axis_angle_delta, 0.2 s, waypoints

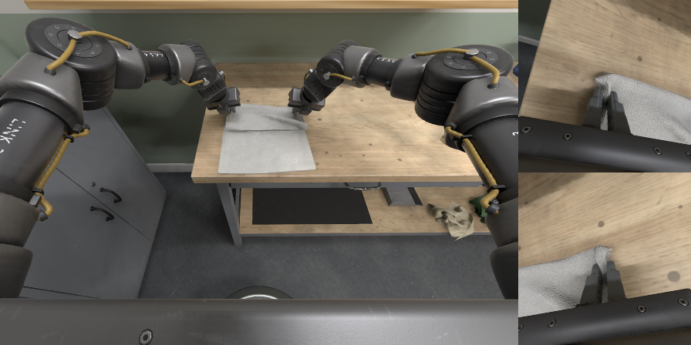R 765 -139 176, 53 14 -84, -1 -99 -17, 9. L 768 106 178, 53 -15 -84, -1 -99 17, 10. Base. Head 0 54. Camera 123 0 674, 58 0 -81, 0 -100 0

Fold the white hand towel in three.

right position: 1.4 -0.1 -0.1; rotation: 0.04 -0.98 -0.18 1.7; gripper: 0.5
left position: 1.6 0.0 -0.2; rotation: -0.02 -0.95 0.31 1.8; gripper: 0.5
base: 0.0 0.0 0.0
